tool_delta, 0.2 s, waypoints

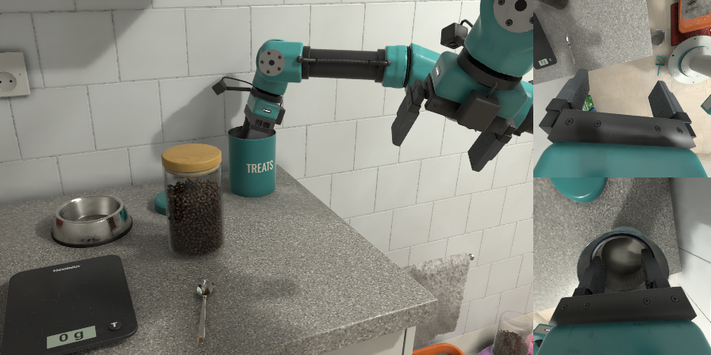R -35 352 1048, -32 95 -6, -17 0 98, 56. L 213 198 587, -27 90 34, 95 30 -5, 94. Camera 1374, 0 38 92, 100 0 0

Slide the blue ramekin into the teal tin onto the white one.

R496500511501499500510
